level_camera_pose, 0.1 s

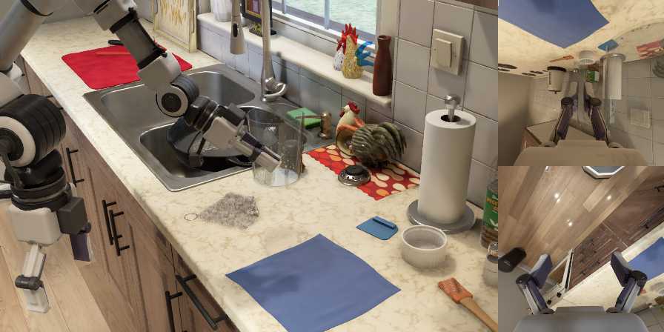R -268 495 643, 0 100 0, 28 0 96, 96. L 13 549 1067, 79 58 -20, 23 3 97, 9. Camera 759, -2 46 89, 100 5 0
R433624411500600500528500596096 L503637517579558480523503597009

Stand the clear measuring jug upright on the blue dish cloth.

L500639511575558469539499592000
